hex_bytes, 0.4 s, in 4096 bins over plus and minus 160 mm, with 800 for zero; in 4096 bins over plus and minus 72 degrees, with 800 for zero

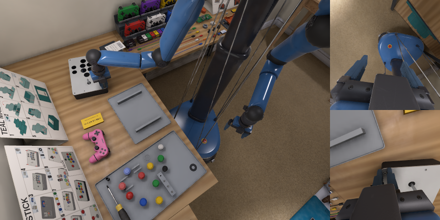R -280 887 625, 0 100 -1, -90 -1 -43, 15. L 476 942 385, 0 100 0, -89 0 45, 94. Base. Camera 1734, 7 88 47, 100 -8 0

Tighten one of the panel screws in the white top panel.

7FE7FE7FD8068092C9D76800800800800800800000800800800
